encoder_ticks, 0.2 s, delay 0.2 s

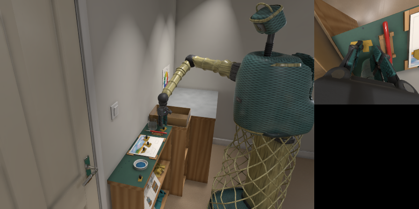R joints 95 74 55 114 78 61 -73, 573 -456 67, 0 0 -100, 90 43 0, 32. Torso joints 795. Camera 1033 1161 944, -23 -89 -38, -97 24 1
3124,2890,2670,3345,2932,2747,1221,32,795

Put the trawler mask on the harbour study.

3126,2906,2650,3352,2917,2735,1069,32,795
